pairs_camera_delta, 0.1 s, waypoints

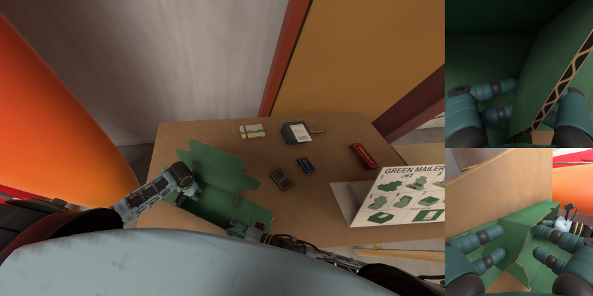R 32 305 557, -74 4 67, -53 -64 -55, 38, tips 18 -27 112, 19 27 111, -19 27 112, -19 -27 111. L -150 218 702, -2 58 82, -92 -33 21, 0, tips 19 6 108, 19 -9 108, -19 -5 105, -19 11 107. Base. Head 10 57. Camera 701, 0 -54 -84

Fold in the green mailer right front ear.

R: position x=-11 y=-33 z=+21 rotation rx=-1.2 ry=+0.4 rz=-0.1 grip=-1 thumb thumb_x=+0 thumb_y=+0 thumb_z=+0 index index_x=+0 index_y=+1 index_z=+0 middle middle_x=+0 middle_y=+0 middle_z=+0 ring ring_x=+0 ring_y=+0 ring_z=+0 | L: position x=-2 y=+3 z=+3 rotation rx=-0.4 ry=+0.1 rz=+0.0 thumb thumb_x=+0 thumb_y=-3 thumb_z=-1 index index_x=+0 index_y=+9 index_z=-8 middle middle_x=+0 middle_y=+4 middle_z=-4 ring ring_x=+0 ring_y=-1 ring_z=+2 | base forward=+0 left=+0 turn_left=+0.0 | head pan=-0.2 tilt=-0.1
